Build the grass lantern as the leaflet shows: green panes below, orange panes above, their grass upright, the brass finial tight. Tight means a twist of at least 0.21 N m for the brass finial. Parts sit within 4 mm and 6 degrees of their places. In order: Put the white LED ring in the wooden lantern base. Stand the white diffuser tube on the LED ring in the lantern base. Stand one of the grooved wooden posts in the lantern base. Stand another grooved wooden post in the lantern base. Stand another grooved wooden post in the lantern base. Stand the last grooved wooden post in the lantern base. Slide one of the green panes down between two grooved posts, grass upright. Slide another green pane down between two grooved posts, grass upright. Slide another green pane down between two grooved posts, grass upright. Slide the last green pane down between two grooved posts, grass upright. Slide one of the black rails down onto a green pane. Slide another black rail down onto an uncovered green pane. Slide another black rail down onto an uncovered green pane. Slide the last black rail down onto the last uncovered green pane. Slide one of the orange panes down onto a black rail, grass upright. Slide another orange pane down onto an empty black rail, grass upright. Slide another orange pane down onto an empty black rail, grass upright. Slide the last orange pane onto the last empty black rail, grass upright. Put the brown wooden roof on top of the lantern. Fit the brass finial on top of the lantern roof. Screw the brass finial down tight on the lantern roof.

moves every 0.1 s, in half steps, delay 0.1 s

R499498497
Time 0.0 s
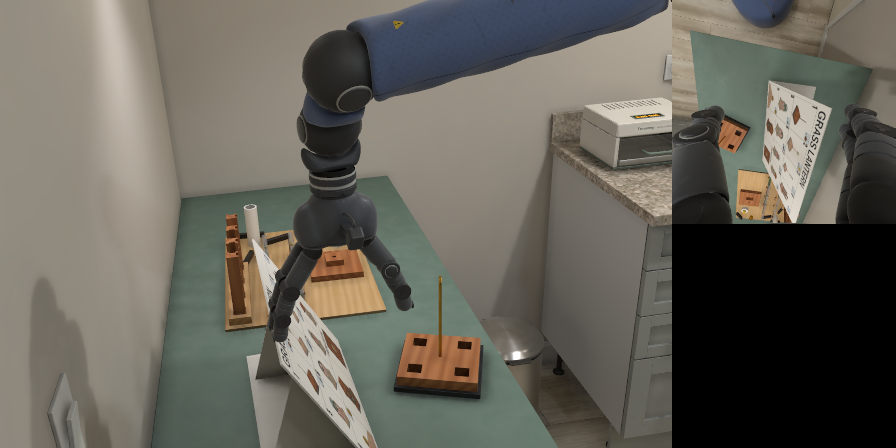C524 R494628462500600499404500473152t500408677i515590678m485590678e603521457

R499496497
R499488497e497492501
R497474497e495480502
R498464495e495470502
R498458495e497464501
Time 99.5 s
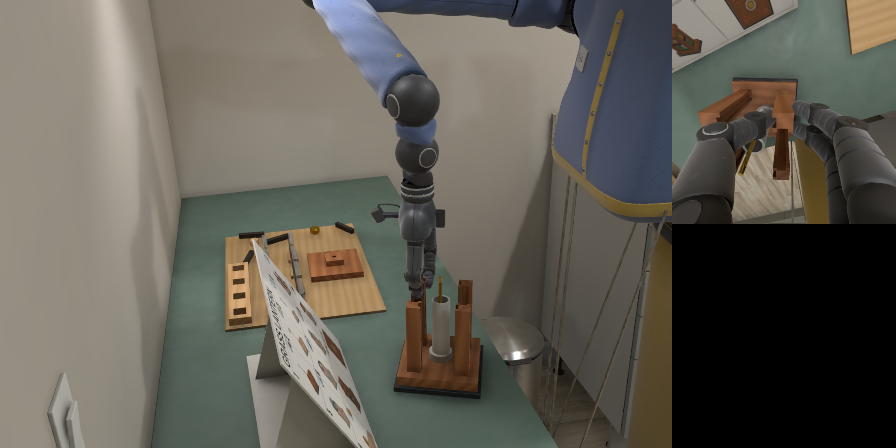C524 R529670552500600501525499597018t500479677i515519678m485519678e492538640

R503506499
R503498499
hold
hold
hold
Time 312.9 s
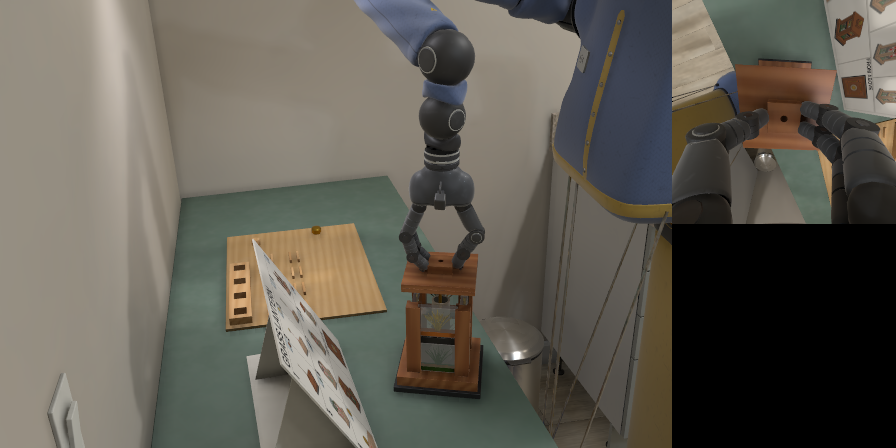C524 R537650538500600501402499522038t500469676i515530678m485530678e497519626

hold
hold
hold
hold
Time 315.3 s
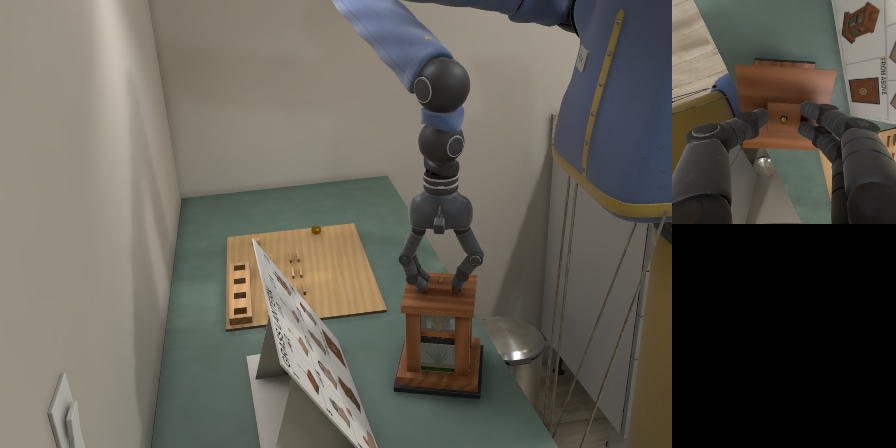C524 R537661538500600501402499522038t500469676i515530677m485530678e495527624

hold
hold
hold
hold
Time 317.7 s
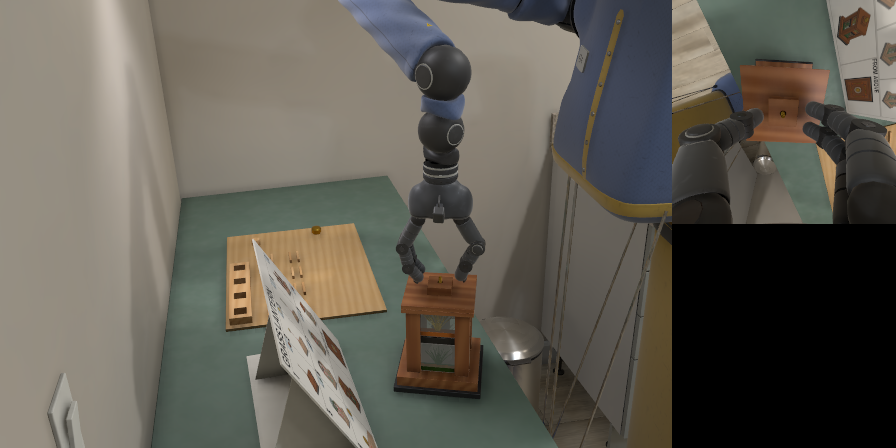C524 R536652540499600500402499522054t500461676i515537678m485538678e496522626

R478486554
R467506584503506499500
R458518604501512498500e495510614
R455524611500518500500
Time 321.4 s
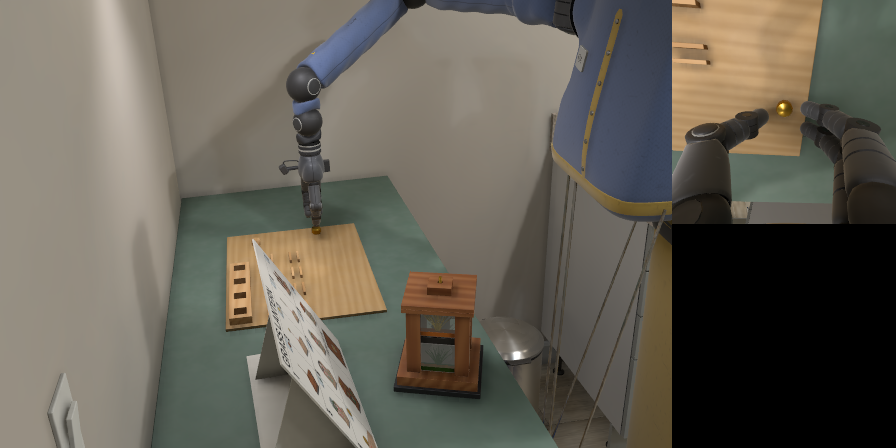C524 R471695699500600500486500599040t500469677i515530678m485533678e547556756

Rt500501500i500499500m500499500
Rt500505499i500496499m500496499
Rt500501500i500499500m500499500
Rt500505499i500497500m500496499
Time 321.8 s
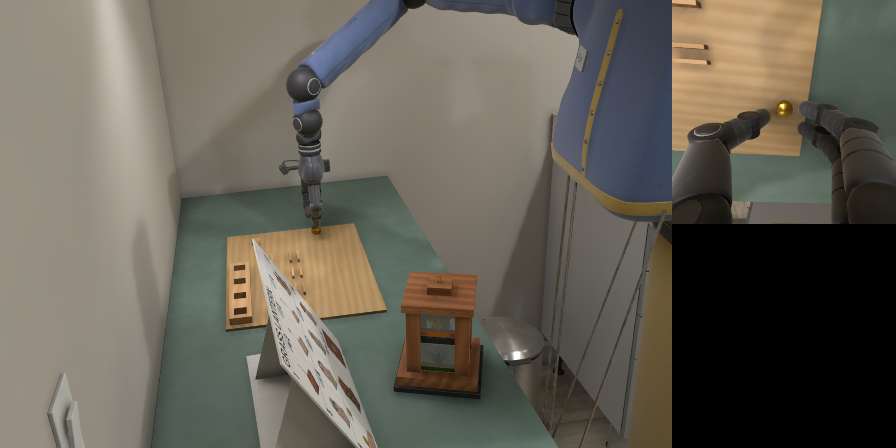C524 R471695699500600500486500599034t500472676i515527677m485529678e547556756

Rt500498501i500501501m500499501
Rm500499500
hold
Rt500499500
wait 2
R503506497500502500500
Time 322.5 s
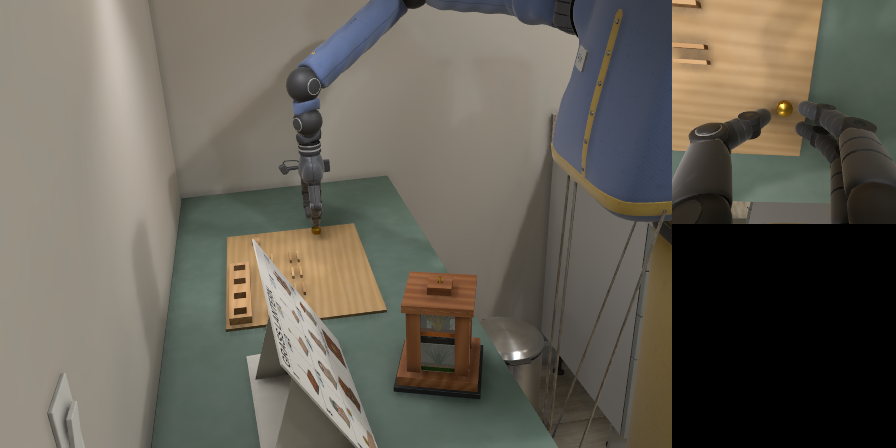C524 R471695699500600500486500599034t500471677i515528678m485527678e547556756

R503516497500506500500
R503526497501508503500
R503534497501508503500
R503528497500506500500
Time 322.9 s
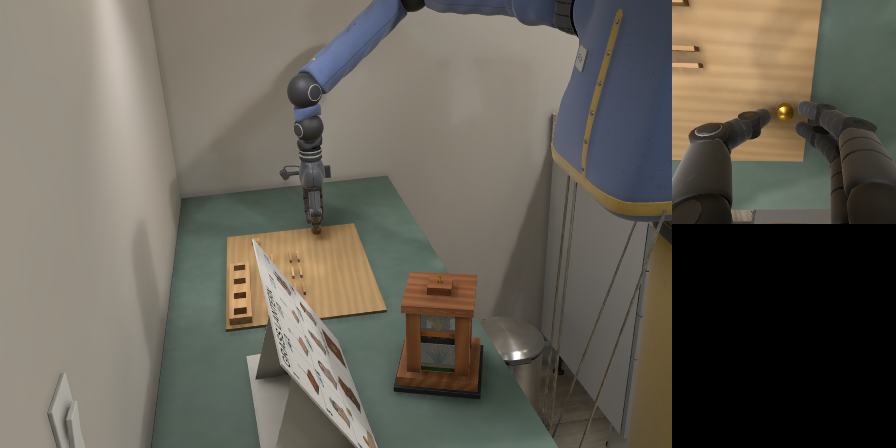C524 R472702699500600500491500600034t500471677i515528678m485527678e546559755

R503514499
R503504497
hold
hold
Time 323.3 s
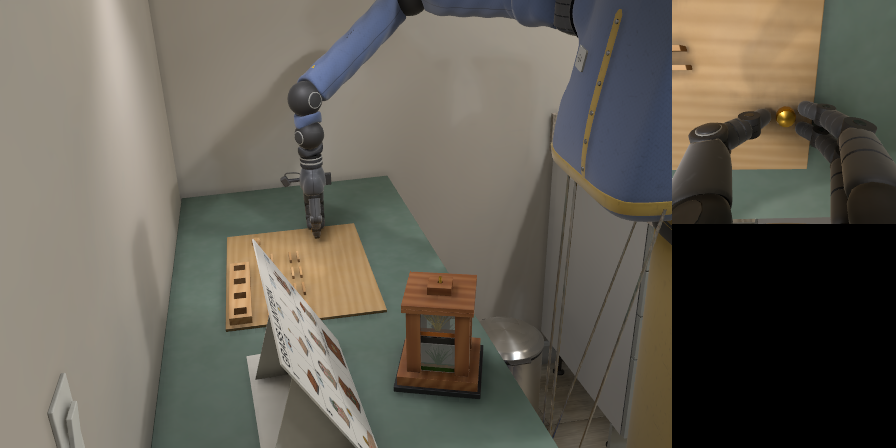C524 R472704699500600500492500600034t500471677i515528678m485527678e545560754

hold
Rt500505500i500495500m500495500
hold
Rt500505500i500495500
Rt500505500i500495500m500495500
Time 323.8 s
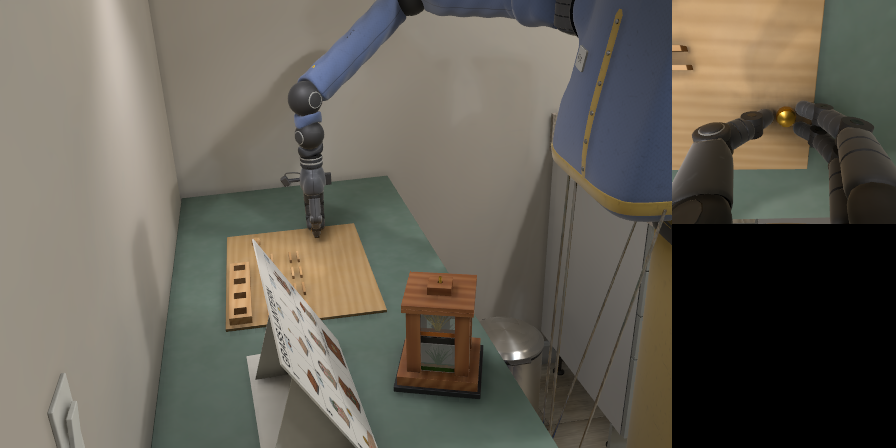C524 R472704699500600500492500600025t500476677i515523678m485523678e545560754

Rt500505500i500495500m500496500
Rt500505500i500495500m500495500
Rt500501500i500499500m500499500
Rt500506497i500495498m500496498
R503498499t500511495i500491496m500492497
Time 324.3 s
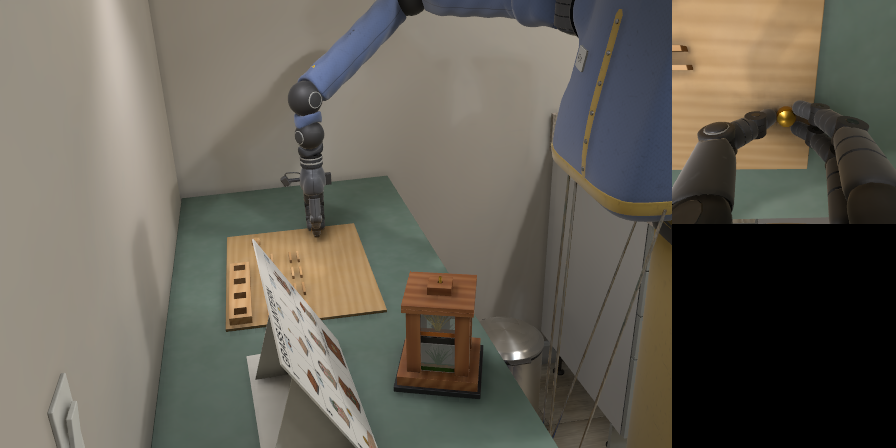C524 R472704699500600500492500600020t500478677i515521679m485521678e545560754

Rt500515494i500488496m500489496
Ri500489496
Rm500489496
hold
hold
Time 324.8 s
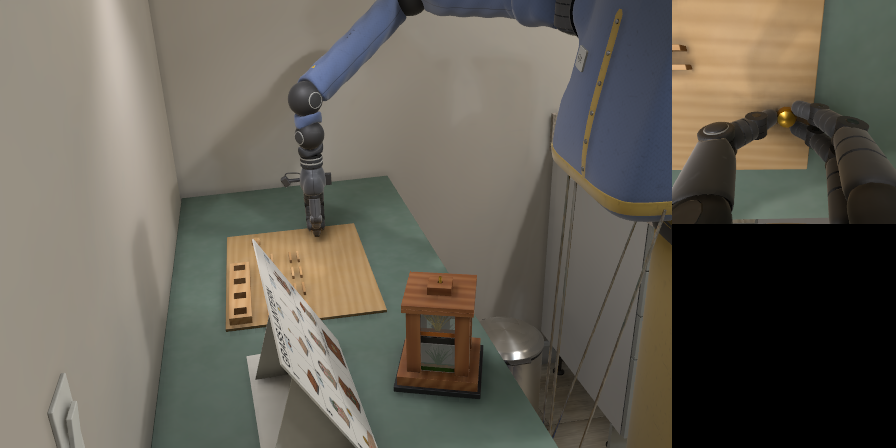C524 R472704699500600500492500600016t500480676i515519678m485519678e545560754

R505482489
R512468477
R527458449500496500500
R540454419500490500500
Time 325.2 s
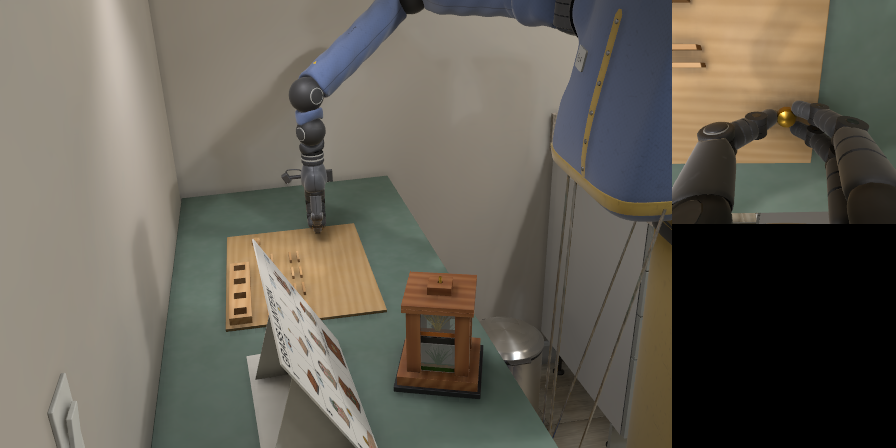C524 R475699693500600500491500600016t500480676i515519678m485519678e546558755

R546452402500482500500
R549456395500474500500e468480473
R551458391501468498500e460476467
R552458392501464498500e459482464
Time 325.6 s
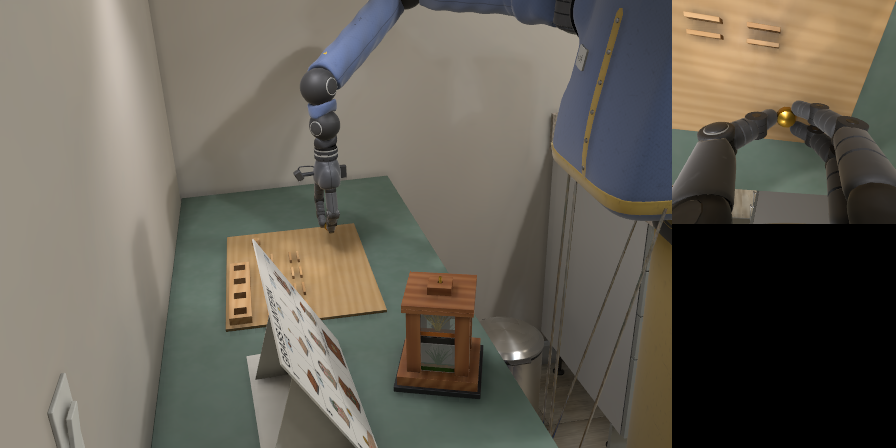C524 R486688668499600501469499595016t500480676i515519678m485519678e539554750

R552460392499462497500e458484462
R552460392499462497500e451480452
R552460392501462498500
R553460390500462500500
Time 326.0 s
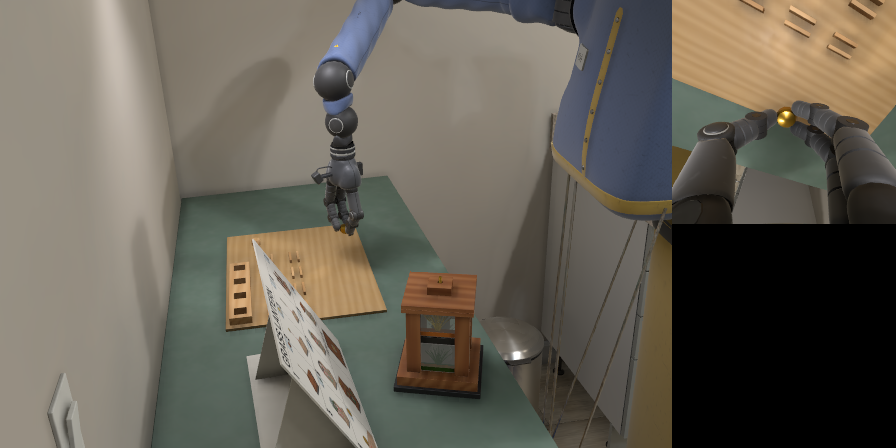C524 R496681647499600501446499584016t500480676i515519678m485519678e528549738

R552460392498462499500
R553460395499462497500e447478428
R552460392499464497500e443474416
R552460392501464498500e444476414
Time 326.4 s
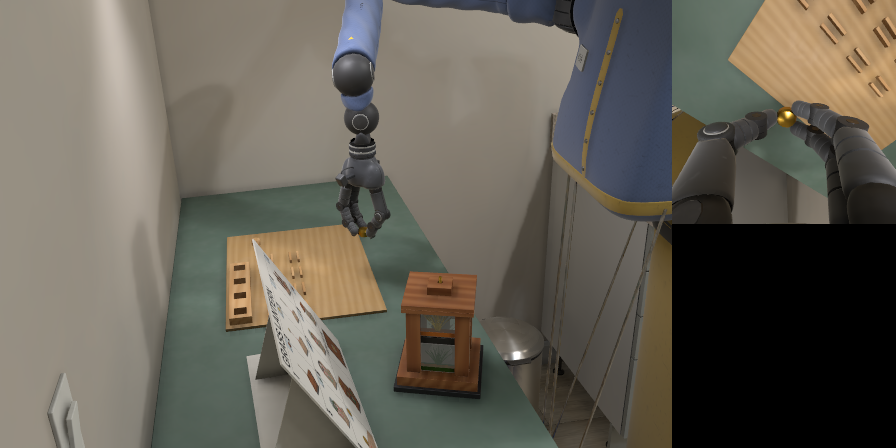C524 R507673623499600500424499565016t500480676i515519678m485519678e514544721

R552460392501462498500e447478408
R552460392498462499500e454478403
R554460393498462499500e458478398
R553460395500462500500e459476394
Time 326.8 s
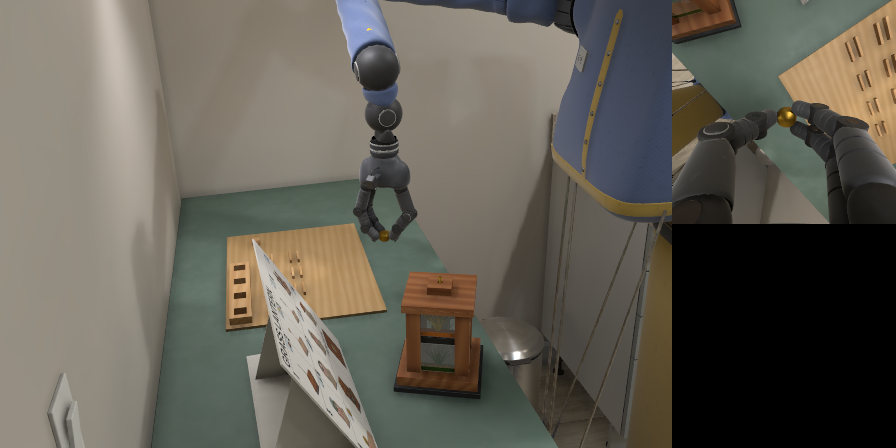C524 R519664599499600500408499540016t500480676i515519678m485519678e502538696

R552462392501464498500e463476385
R552462392499464497500e473476389
R552464394498468499500
R551464396500474500500e484472383
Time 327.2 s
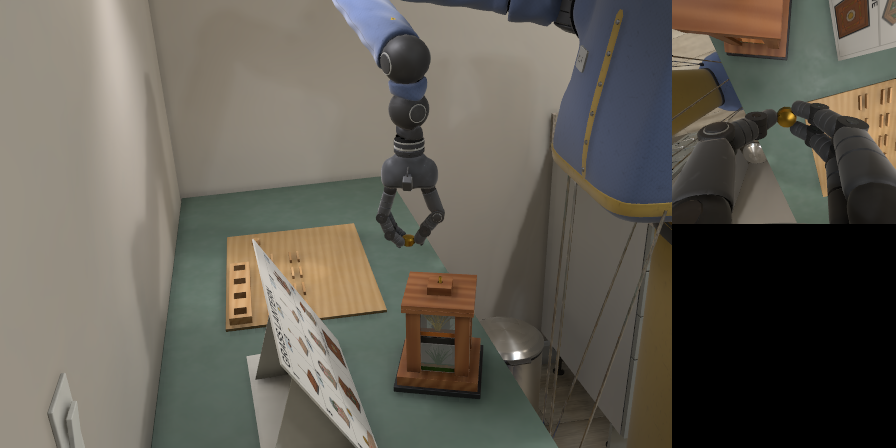C524 R530656576499600500401499514016t500480676i515519678m485519678e495532668

R546470407500484500500e497442385
R539480421498492499500e505450406
R528490447e504480447
R517498471e500504476
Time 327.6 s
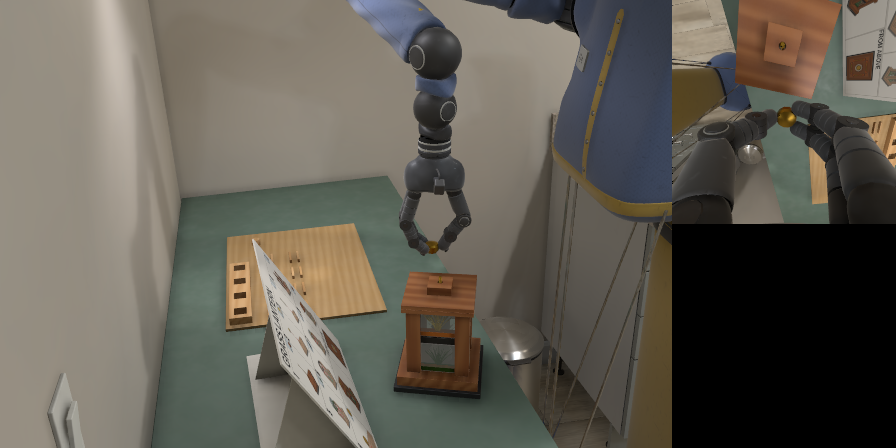C524 R538652558499600501400499506016t500480676i515519678m485519678e495522646

R506500487
hold
hold
hold
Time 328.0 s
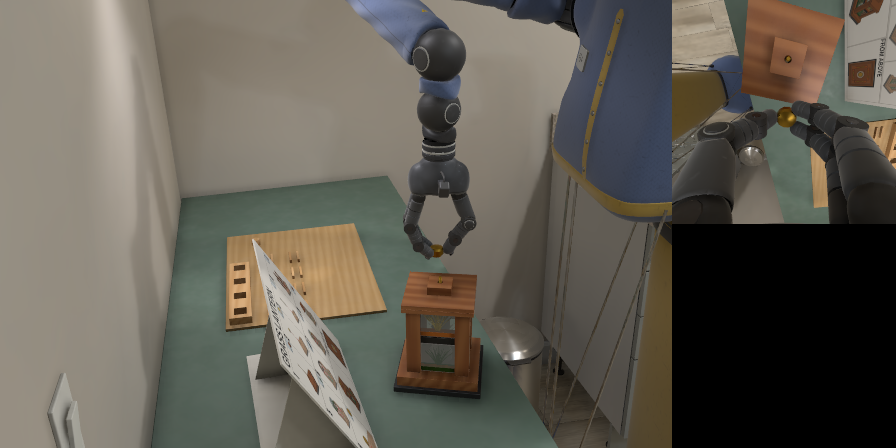C524 R538653557500600500400500506016t500480676i515519678m485519678e495523644

hold
hold
hold
hold
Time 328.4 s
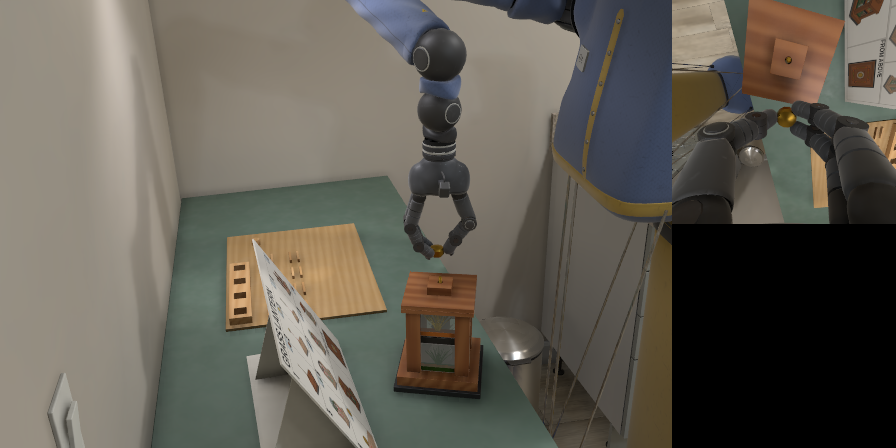C524 R539653557500600500400500506016t500480676i515519678m485519678e495523644

hold
hold
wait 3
R502498486
R502498470
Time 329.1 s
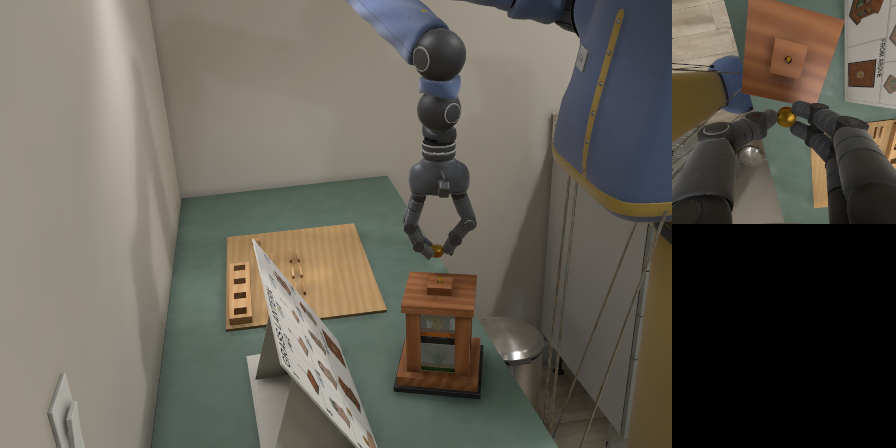C524 R538653557500600500400500506016t500480676i515519678m485519678e495523643

R502498455
R501500444
R502500442
R502498446
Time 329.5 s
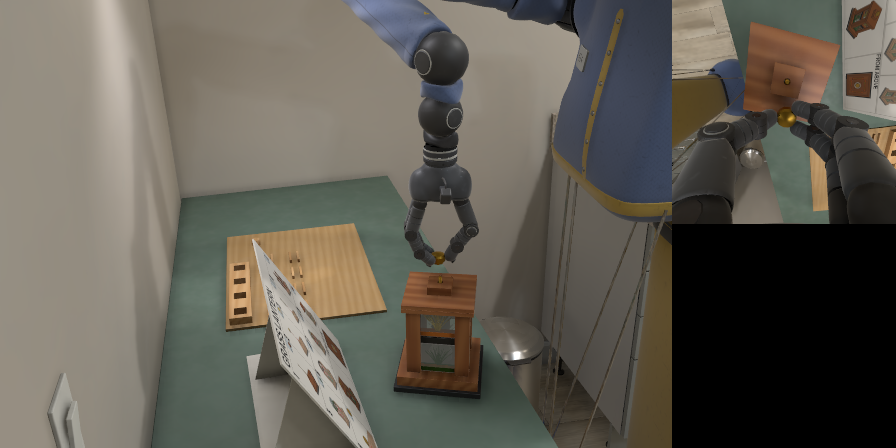C524 R538653546500600500400500506016t500480676i515519678m485519678e495524633

R501498459500500500500
R501498472
R502498486
hold
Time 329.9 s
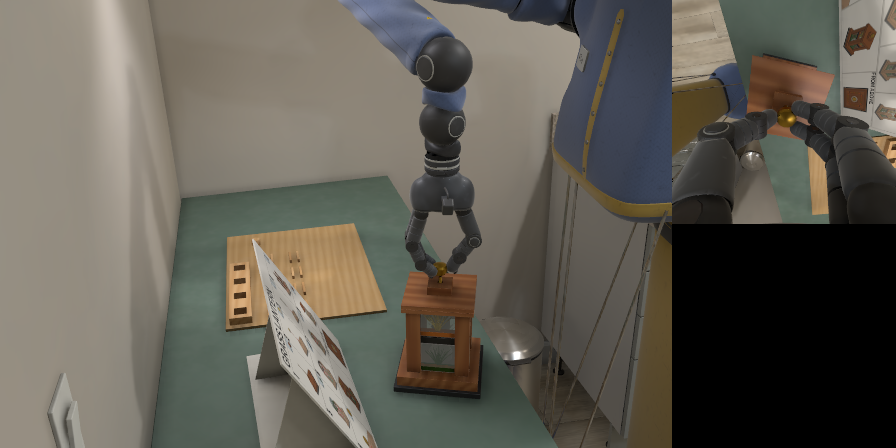C524 R538653538500600500400500506016t500480676i515519678m485519678e495525627

hold
hold
R503500497
R503502497
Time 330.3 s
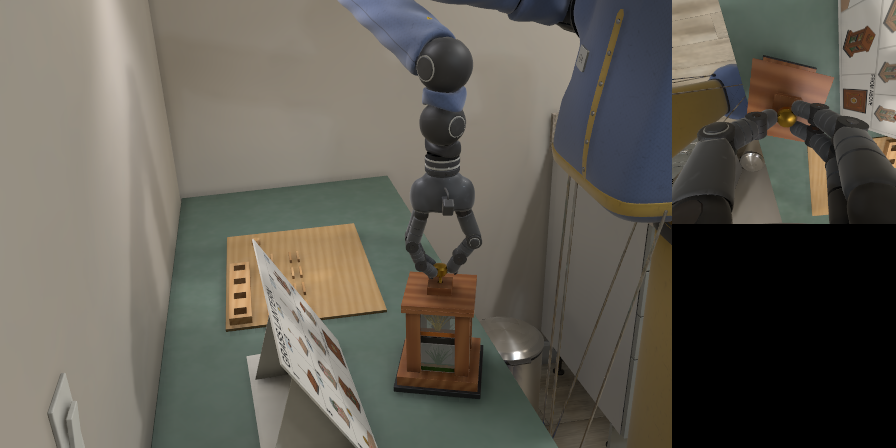C524 R538653538500600500400500506016t500480676i515519678m485519678e495525627

R503502497
R503502499
R503502499
hold
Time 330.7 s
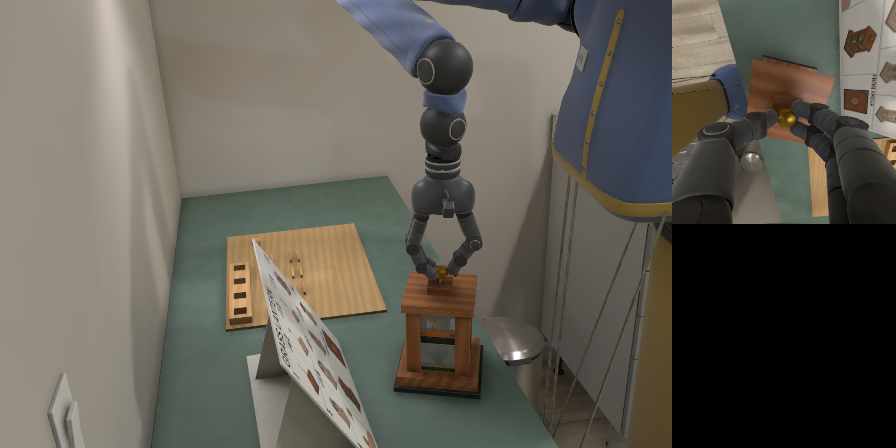C524 R538654538500600500400500506016t500480676i515519678m485519678e495526627

R502500496
R502502496
R503504499
R503504499
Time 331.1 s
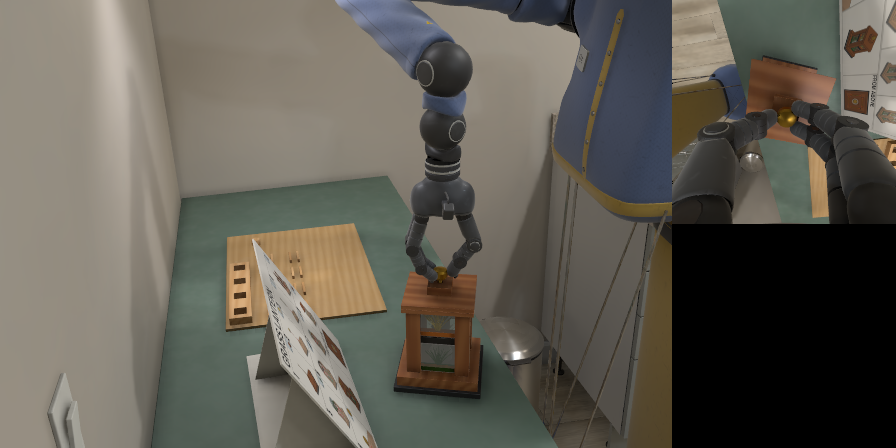C524 R538655538500600500400500506016t500480676i515519678m485519678e495527627

R503502499
R503502499
hold
R503500497
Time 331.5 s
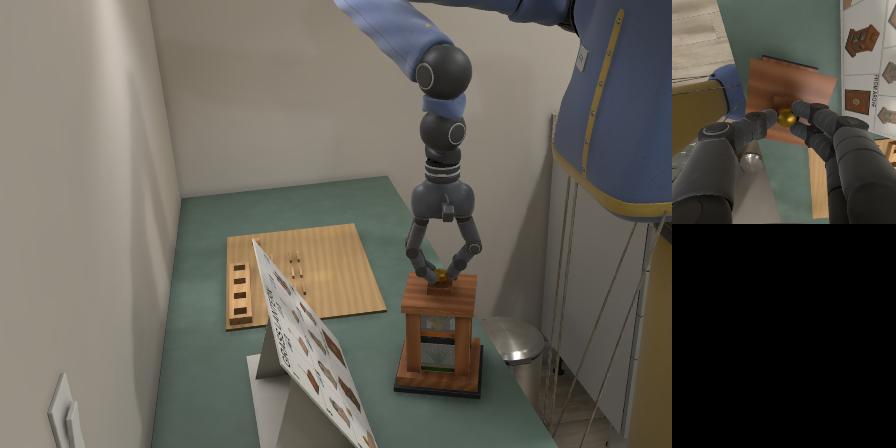C524 R538656538500600500400500506016t500480676i515519678m485519678e495527627

R503500497
R503502499
hold
R503498497
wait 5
R502498496500540500500t500512496
